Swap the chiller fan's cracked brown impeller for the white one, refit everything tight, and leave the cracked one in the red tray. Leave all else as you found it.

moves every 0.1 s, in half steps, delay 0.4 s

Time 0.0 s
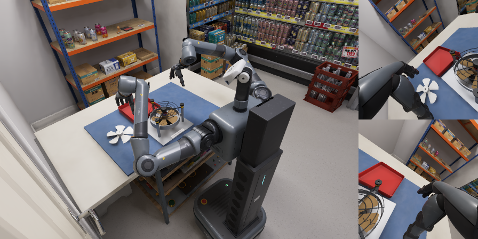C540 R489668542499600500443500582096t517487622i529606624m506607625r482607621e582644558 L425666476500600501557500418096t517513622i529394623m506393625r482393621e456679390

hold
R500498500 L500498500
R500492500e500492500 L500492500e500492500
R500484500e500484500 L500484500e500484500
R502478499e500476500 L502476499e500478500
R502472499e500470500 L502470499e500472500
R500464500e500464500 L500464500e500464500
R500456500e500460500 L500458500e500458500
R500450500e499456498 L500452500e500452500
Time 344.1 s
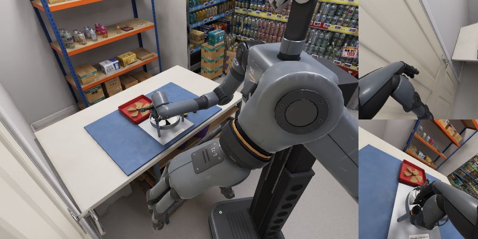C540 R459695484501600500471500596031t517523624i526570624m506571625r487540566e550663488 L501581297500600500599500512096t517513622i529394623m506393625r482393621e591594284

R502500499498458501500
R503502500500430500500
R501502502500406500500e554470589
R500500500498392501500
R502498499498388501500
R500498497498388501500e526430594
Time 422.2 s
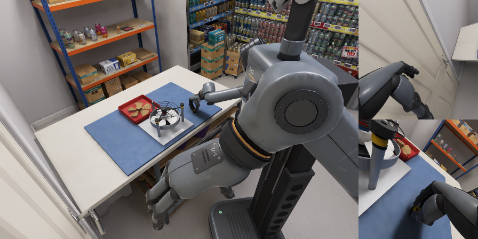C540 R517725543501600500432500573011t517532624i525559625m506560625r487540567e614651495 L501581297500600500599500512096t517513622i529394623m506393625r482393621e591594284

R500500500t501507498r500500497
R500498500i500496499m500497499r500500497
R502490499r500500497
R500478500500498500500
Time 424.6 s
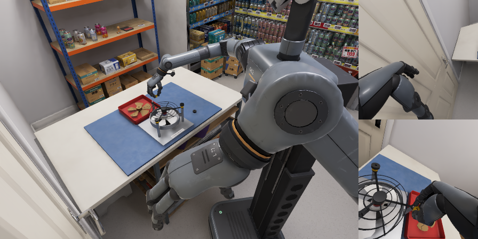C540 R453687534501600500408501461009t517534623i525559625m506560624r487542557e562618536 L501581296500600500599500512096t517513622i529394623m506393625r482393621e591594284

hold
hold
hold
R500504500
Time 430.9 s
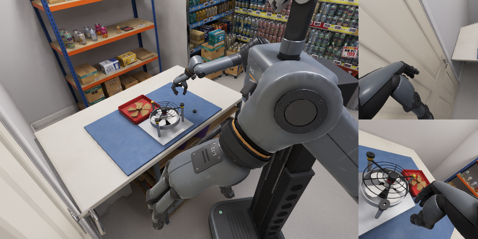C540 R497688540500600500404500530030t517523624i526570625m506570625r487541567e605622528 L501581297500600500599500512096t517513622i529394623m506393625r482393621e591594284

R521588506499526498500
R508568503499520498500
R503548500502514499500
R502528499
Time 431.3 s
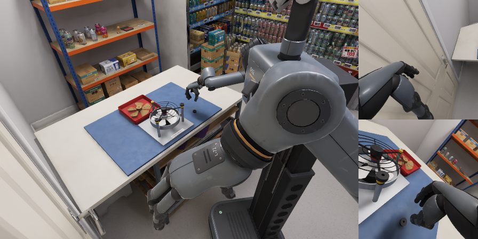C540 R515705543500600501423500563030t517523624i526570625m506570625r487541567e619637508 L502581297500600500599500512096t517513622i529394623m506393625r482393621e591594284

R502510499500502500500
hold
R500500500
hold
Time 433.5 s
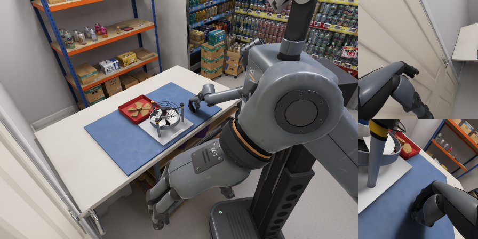C540 R517728543501600500432501573017t517531623i525563625m506565624r487541564e613651496 L501581297500600500599500512096t517513622i529394623m506393625r482393621e591594284

R500466500500492500500r500501497
R500454500500480500500
R500434500500470500500
R496416498500460500500t501512497r500501498
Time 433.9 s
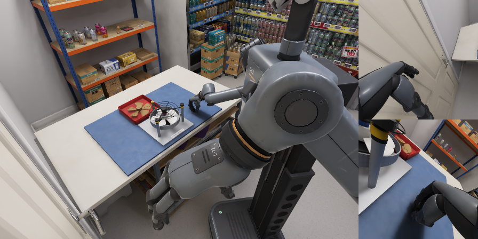C540 R517727543501600500432501573017t517531623i525563625m506565625r487541560e613651496 L501581297500600500599500512096t517513622i529394623m506393625r482393621e591594284

R482402495500446500500
R465396491499436498500
R443404486499430498500e451374602
R425422484497428500500e428416576
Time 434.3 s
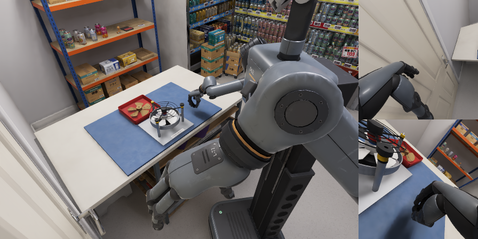C540 R517715543501600501420500561017t517531623i525563625m506565625r487542558e617642503 L501581297500600500599500512096t517513622i529394623m506393625r482393621e591594284

R416442483497422500500e415454558
R416462483497418500500e402472549
R413476483498418501500e385494539
R406484484498420501500
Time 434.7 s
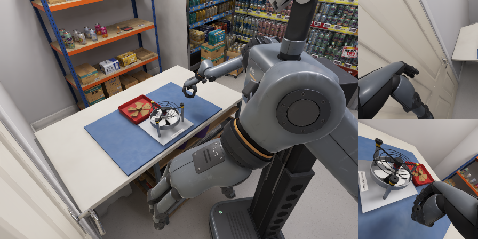C540 R507694542501600501401501517017t517530623i525563625m506565625r486542556e615616524 L502581297499600500599500512096t517513622i529394623m506393625r482393621e591594284

R403490484498426501500
R405492485498438501500
R407494485500446503500
R406494484500448503500
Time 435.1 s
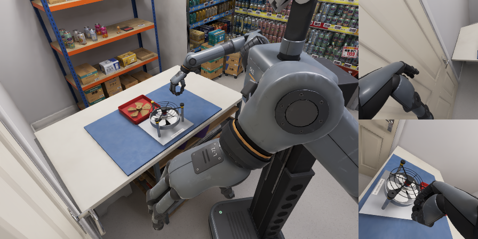C540 R490687539501600501406501465017t517530623i525563625m506565625r486542556e594610536 L501581296500600500599500512096t517513622i529394623m506393625r482393621e591594284

R407494485501450502500e364546454
R414494487503454503500e369534445
R426496488501456502500
R447500491501466502500
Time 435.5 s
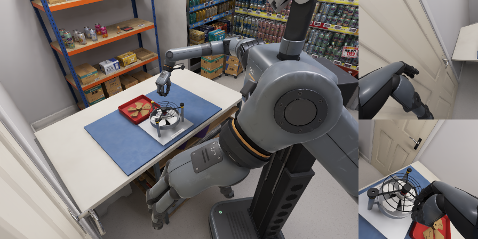C540 R467686535501600500438501422017t517530623i525563625m506565625r486542556e566617537 L501581297500600500599500512096t517513622i529394623m506393625r482393621e591594284

R469508495501482502500
R487508498501492502500
R497502500
hold
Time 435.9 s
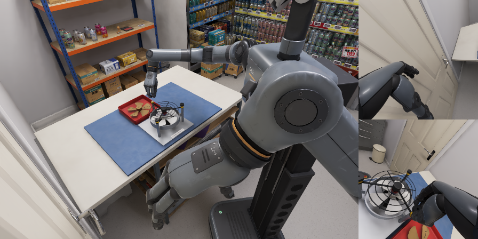C540 R451686532501600500468500405017t517530623i525563625m506565625r486542556e537624526 L501581297500600500599500512096t517513622i529394623m506393625r482393621e591594284

hold
hold
hold
hold
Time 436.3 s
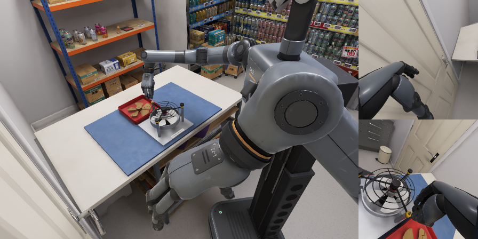C540 R448688531501600500474501403017t517530623i525563625m506565625r486542556e529623521 L501581296500600500599500512096t517513622i529394623m506393625r482393621e591594284

hold
hold
hold
R500498500
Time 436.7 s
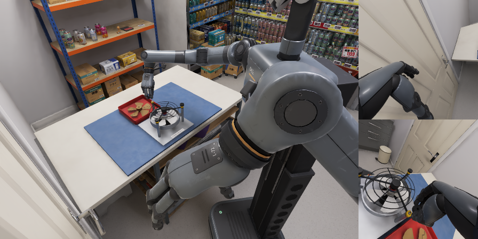C540 R448688531501600501474501403017t517530623i525563625m506565625r486542556e529623521 L501581297500600500599500512096t517513622i529394623m506393625r482393621e591594284

hold
hold
hold
R503502500
R503506500
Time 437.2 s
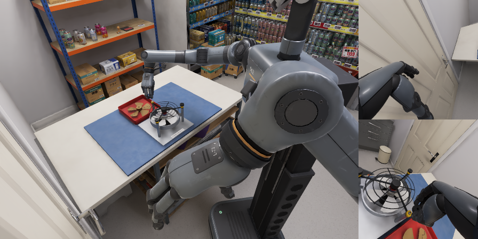C540 R448688532501600501474501403017t517530623i525563625m506565625r486542556e529623521 L501581297500600500599500512096t517513622i529394623m506393625r482393621e591594284

R503508500
R501510502
R501512502
R502510499
R502510499
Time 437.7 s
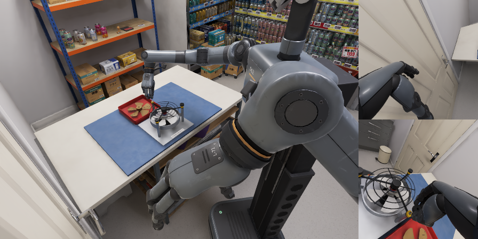C540 R448688532501600501474501403017t517530623i525563625m506565625r486542556e529623521 L501581297500600500599500512096t517513622i529394623m506393625r482393621e591594284

R501512502
R501512502
R500510500
R500510500
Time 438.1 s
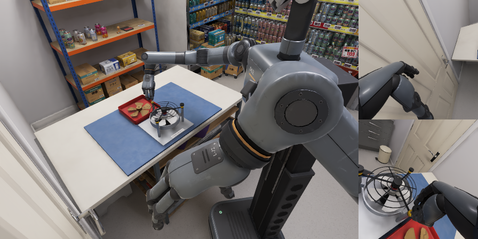C540 R449690532501600500474501403017t517530623i525563625m506565625r486542556e529624520 L501581297500600500599500512096t517513622i529394623m506393625r482393621e591594284

R500510500
R500510500
R500510500
R500510500
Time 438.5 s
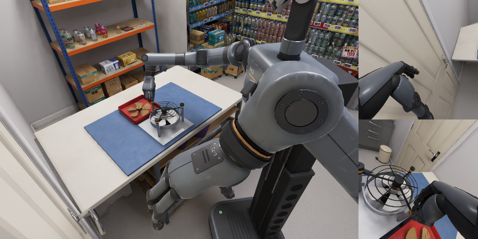C540 R449693532501600500474501403017t517530623i525563625m506565625r486542556e528625519 L501581297500600500599500512096t517513622i529394623m506393625r482393621e591594284

R500500500
hold
hold
hold
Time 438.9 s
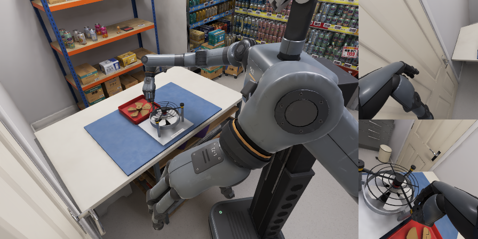C540 R449695532501600500474501403017t517530623i525563625m506564624r486542556e527625518 L501581297500600500599500512096t517513622i529394623m506393625r482393621e591594284

hold
hold
R500502500500524500500
R500502500500552500500
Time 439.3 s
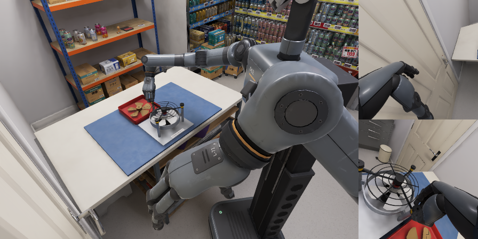C540 R449695532501600500474501403017t517530624i525563625m506564624r486542556e527625519 L501581297500600500599500512096t517513622i529394623m506393625r482393621e591594284

R500502500500580500500
R501502502500598500500
R500502500500602500500
R497504497500596500500e578524514
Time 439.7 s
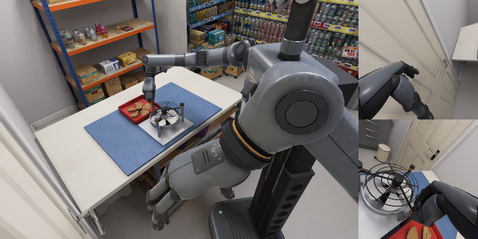C540 R449695532501600501467501405017t517530624i525563624m506564624r486542556e530626520 L501582296500600500599500512096t517513622i529394623m506393625r482393621e591594284

R497502497501594502500e563556487
R496500498500596503500
R496500498500600503500e527562461
R497500500501602502500
